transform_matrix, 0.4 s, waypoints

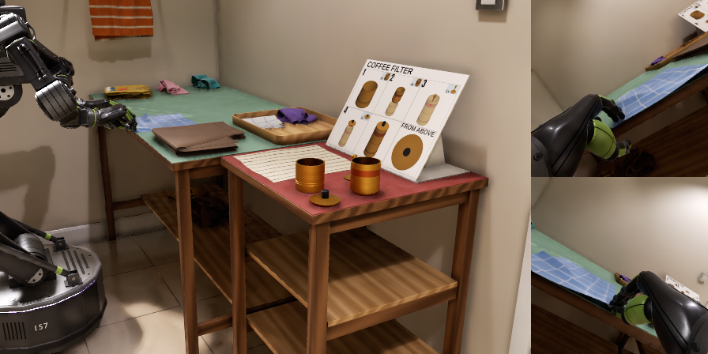R 392 -169 803, 69 15 -71, 72 -1 70, 0, tips 16 40 125, 25 48 125, 8 48 126, -10 43 56, -22 41 51. L 384 61 776, 60 -13 -79, -80 0 -60, 41, tips 15 -20 124, 24 -74 126, 6 -78 127, -9 -40 66, -21 -39 60. Base. Camera -53 -2078 1243, 43 85 -31, 89 -46 -1
right matrix: -0.096 0.718 0.690 0.392 0.989 -0.011 0.149 -0.169 0.115 0.696 -0.709 0.803; gripper: 0.000; thumb: 0.016 0.040 0.125; index: 0.025 0.048 0.125; middle: 0.008 0.048 0.126; ring: -0.010 0.043 0.056; little: -0.022 0.041 0.051
left matrix: -0.079 -0.798 0.597 0.384 -0.991 -0.002 -0.134 0.061 0.108 -0.602 -0.791 0.776; gripper: 0.041; thumb: 0.015 -0.020 0.124; index: 0.024 -0.074 0.126; middle: 0.006 -0.078 0.127; ring: -0.009 -0.040 0.066; little: -0.021 -0.039 0.060
base: 0.000 0.000 0.000

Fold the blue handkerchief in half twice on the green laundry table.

right matrix: -0.098 0.710 0.698 0.387 0.988 -0.014 0.152 -0.169 0.118 0.704 -0.700 0.801; thumb: 0.017 0.060 0.117; index: 0.021 0.038 0.121; middle: 0.005 0.038 0.121; little: -0.021 0.041 0.052
left matrix: -0.094 -0.704 0.704 0.379 -0.991 -0.003 -0.134 0.060 0.096 -0.710 -0.697 0.771; gripper: 0.032; thumb: 0.015 -0.024 0.124; index: 0.024 -0.068 0.126; middle: 0.006 -0.074 0.125; ring: -0.010 -0.040 0.066; little: -0.021 -0.039 0.059
